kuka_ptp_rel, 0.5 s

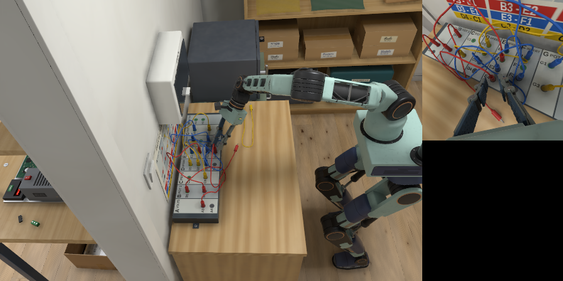R joints -22 61 -54 97 -82 -65 65, 655 -34 848, 44 36 -82, 63 -77 0, 28. Torso joints 329. Base. Camera 506 942 2005, 12 -65 -75, -99 -7 -10

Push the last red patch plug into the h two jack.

PTP_REL {A1 -12.59, A2 -2.49, A3 -11.47, A4 1.95, A5 -16.02, A6 6.07, A7 6.33}
SET_torso({t1 -1.0})
